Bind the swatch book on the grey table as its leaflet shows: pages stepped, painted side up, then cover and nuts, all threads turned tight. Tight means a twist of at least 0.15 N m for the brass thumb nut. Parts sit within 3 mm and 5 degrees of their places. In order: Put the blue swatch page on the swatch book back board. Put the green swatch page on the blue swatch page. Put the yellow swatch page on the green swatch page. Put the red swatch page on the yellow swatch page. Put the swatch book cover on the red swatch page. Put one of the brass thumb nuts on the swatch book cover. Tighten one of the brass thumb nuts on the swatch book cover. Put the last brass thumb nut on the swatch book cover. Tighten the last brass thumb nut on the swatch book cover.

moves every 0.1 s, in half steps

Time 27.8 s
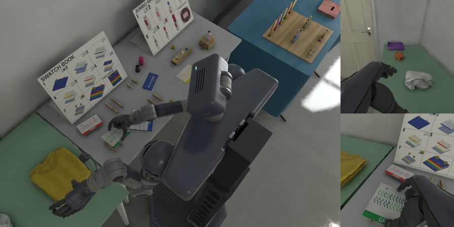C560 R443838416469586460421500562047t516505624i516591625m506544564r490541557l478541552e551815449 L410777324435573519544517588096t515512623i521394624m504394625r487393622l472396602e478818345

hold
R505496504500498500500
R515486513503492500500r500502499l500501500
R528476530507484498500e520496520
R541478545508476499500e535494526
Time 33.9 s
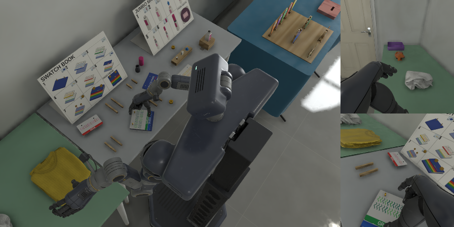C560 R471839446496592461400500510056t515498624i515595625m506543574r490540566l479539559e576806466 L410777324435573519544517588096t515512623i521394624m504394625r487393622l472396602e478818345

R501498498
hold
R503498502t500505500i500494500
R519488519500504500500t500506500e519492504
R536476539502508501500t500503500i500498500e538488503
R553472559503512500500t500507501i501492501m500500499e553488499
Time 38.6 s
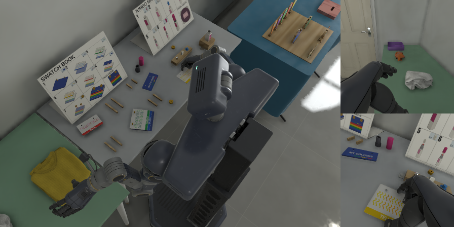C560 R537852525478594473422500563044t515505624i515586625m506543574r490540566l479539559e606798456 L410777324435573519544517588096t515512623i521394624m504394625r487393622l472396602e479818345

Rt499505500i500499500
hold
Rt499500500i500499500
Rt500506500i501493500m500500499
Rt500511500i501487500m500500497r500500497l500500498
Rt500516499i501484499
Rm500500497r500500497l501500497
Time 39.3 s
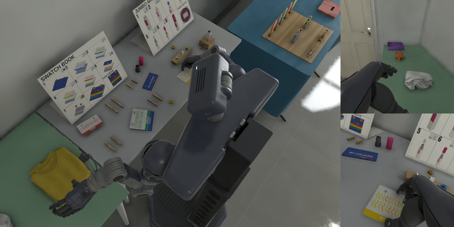C560 R537852525478594473422500563041t516507624i515582625m506543572r490540563l479539558e606798456 L410777324435573519544517588096t515512623i521394624m504394625r487393622l472396602e479818345

R500500497i501486499m500500497r500500497
R500494497m500500497l501501498
R500484497m500500497r500500497l500500498
R501470498
R504458498m500500497r500501497l500500498
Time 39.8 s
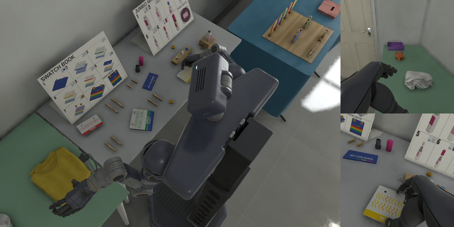C560 R537848524478594473422500563041t515508624i515583626m506543568r490540560l479539554e606798456 L410777324435573519544517588096t515512623i521394624m504394625r487393622l472396602e479818345

R502448497e518480509
R501456498m500500497r500501498l500501498
R501478498
Rm500501498r499501498l500501498
R498498499
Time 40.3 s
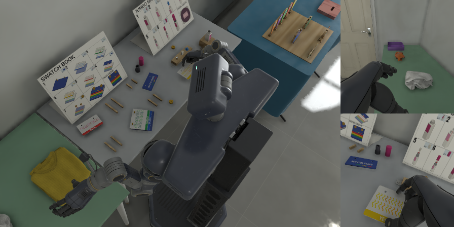C560 R537841524478594473422500563041t515508624i515583626m506544564r490541557l478541552e609795457 L410777324435573519544517588096t515512623i521394624m504394625r487393622l472396602e478819345

hold
R493490490500498500500m500501499r500502499l500501499
R480478473500494500500
R463468453500490500500
R447466437500486500500
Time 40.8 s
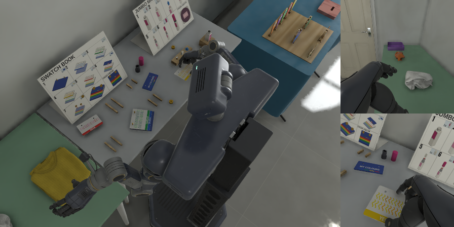C560 R531836518480594472419500558041t515508624i515583626m506545563r490543555l478542550e609795456 L410777324435573519544517588096t515512623i521394624m504394625r487393622l472396602e478819345

R440470426500486500500e500500500
R435476423500484500500e498500503
R435484423498484499500e489506505
R434490421498484499500e482510507
R435494420499484502500e481510509
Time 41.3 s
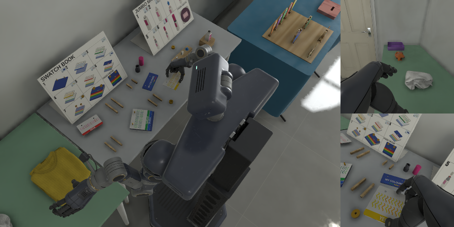C560 R513831497485594469411501546041t515508624i515583626m506545563r490543555l478542550e607796457 L410777324435573519544517588096t515512623i521394624m504394625r487393622l472396602e479818345

R435496420499484502500e478510513
R435498420499486502500e471512516
R432500420497486500500
R434500421497484500500
R435502420499484502500
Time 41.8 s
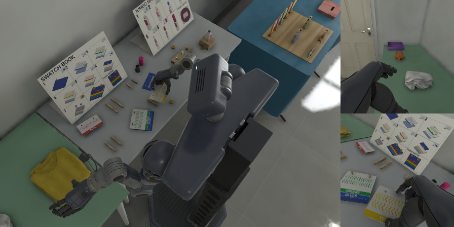C560 R495831476489593466405501532041t515508624i515583626m506545563r490543555l478542550e599799462 L410777324435573519544517588096t515512623i521394624m504394625r487393622l472396602e478819345

R435504420499484502500
R434506421499484502500e446510523
R435510423499486502500e443510520
R438518425496486502500e441514513
R444526431496486502500e444514506
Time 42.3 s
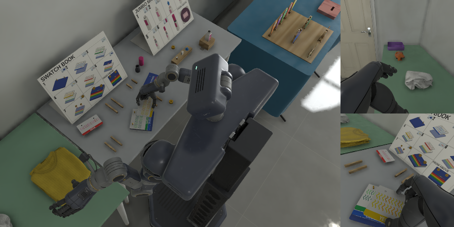C560 R477835455494592462402501518041t515508624i515583626m506545563r490543555l478542550e584803467 L410777324435573519544517588096t515512623i521394624m504394625r487393622l472396602e478819345

R453532443499488502500e452512502
R463532453499490502500
R473528465499492502500
R484518478
R494508491
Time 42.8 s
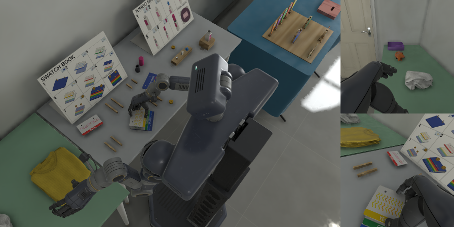C560 R468842445496592461401500511041t515508624i515583626m506545563r490543555l478542550e574806467 L410777324435573519544517588096t515512623i521394624m504394625r487393622l472396602e478818345

hold
hold
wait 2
R502504501
R503510502502500501500
R504512501
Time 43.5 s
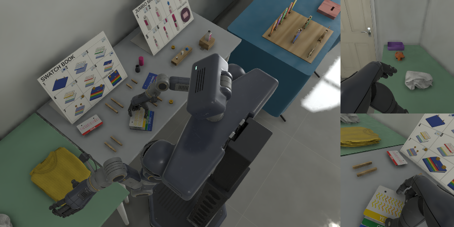C560 R468843446495592461401500511041t515508624i515583626m506545563r490543555l478542550e574806466 L410777324435573519544517588096t515512623i521394624m504394625r487393622l472396602e478818345

R504510501
R502508501
R500506500
R501506498
R503506500
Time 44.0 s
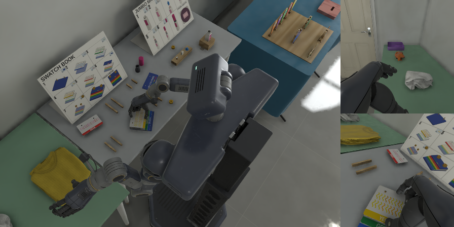C560 R468846446495592462401500511041t515508624i515583626m506545563r490543555l478542550e575807465 L410777324435573519544517588096t515512623i521394624m504394625r487393622l472396602e478818345

hold
hold
hold
R501502498
R501506498
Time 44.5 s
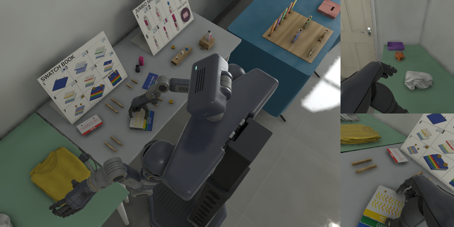C560 R468847446495592462401500511041t515508624i516583626m506545563r490543555l478542550e575807465 L410777324435573519544517588096t515512623i521394624m504394625r487393622l472396602e478818345

R501508498
R503508500
R503506500
R501506498
hold
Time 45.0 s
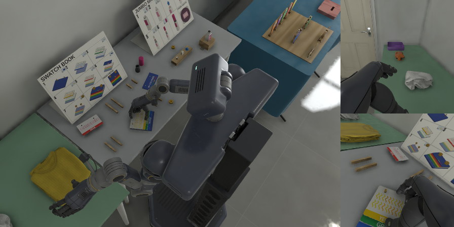C560 R469849446495592462401500511041t515508624i516583626m506545563r490543555l478542550e575807464 L410777324435573519544517588096t515512623i521394624m504394625r487393622l472396602e478818345

hold
hold
Rt500512500i500487499m500500501r500500501l500500501
Rt500506500i500495500m500499505r500500503l501498502
Rt500499500i500503500m500501507r500498507l501497505
Rt500497500i500506500m500499509l501498508
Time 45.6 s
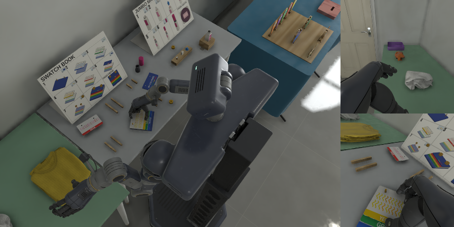C560 R468849446495592462401500511042t515508624i515584626m506545568r490542560l479539554e575808464 L410777324435573519544517588096t515512623i521394624m504394625r487393622l472396602e478818345

Ri500507500m500499507
Ri500504500r500500502
Rr500500502
Rr500500502
R502496501
R502488501r500499501
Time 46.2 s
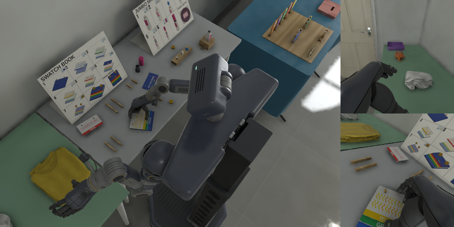C560 R469849446495592462401500511047t515504624i515589626m506544574r490541565l479539559e575807464 L410777324435573519544517588096t515512623i521394624m504394625r487393622l472396602e478818345

R501478498r500499501
R501470498
R503462500r500500501
R503454500
R501462498e494488518
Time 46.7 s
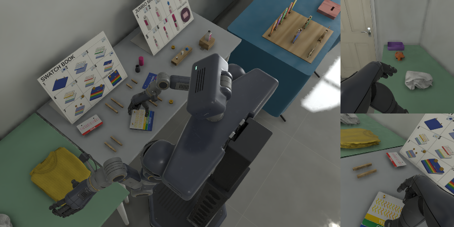C560 R469839446495592462401499511047t515504624i515589626m506544574r490540566l479539559e574806467 L410777324435573519544517588096t515512623i521394624m504394625r487393622l472396602e478818345

R501482498e496492512
Re499496504
hold
hold
Lm500501500
Li498500500m500515500r500508501l500501501
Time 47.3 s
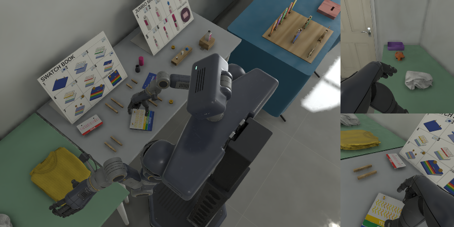C560 R469838446495592462401500511047t515504624i515589626m506544574r490540566l479539559e574805468 L410777324435573519544517588096t515512623i521394624m504395625r487393622l472396602e479818345

R501498498 Li496500500m500547485r500538496l502520507
Li495500500m501555465r502563471l505552498
Lm502542453r502553450l507562471
Li498500500m502517464r502526452l505541452
Lr501505473l502514462
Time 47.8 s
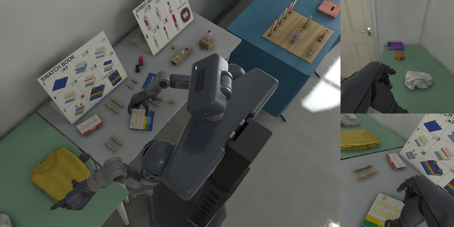C560 R468838446495592462401500511047t515504624i515589626m506544574r490540566l479539559e574805468 L410777324435573519544517588072t515512623i516395624m506456577r489460572l479462570e479818345

Ll500500482
hold
R503492512500502500500t500508500i500493500 L500506510497506498500t500492501i500508501r500500498
R510480534500504500500t500503500i500498500 L496518532489514495500t500488501i500511501
R516472559500506500500t501515500i501487500m500500498r500500498l500500499 L495526551483522493500t500487501i500513501
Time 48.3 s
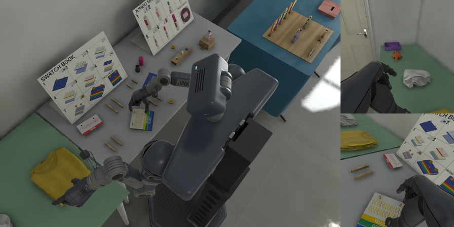C560 R470835451495592462401500513040t515509624i515585626m506544574r490540566l479539559e575804469 L409780328438576519551520584058t515503624i516404625m506456574r490460566l478462560e481819345

R521472580502506501500t500504500i500497500m500500501r500499500l500499500 L493530560480526490500t500487500i500513500
R524480592503508500500t500503500i500497500m500500501 L492532561481528489500t500496501i500505501
R525488598503510500500t500505499i500492499m500500501r500500501e520476520 L492534561483530490500t500484500i500516500m500500498r500499498l501499498
R527494599501510498500t501517497i501480496m500500497r500501498l501501498 L491534560483530490500t500498500i500501500m500501500r500499500l501499500
R525496601501508498500t500502500i500497500m500500499r500501500l501501500 L492534561484530491500t500486499i500514499m500500498r500500499l500499499
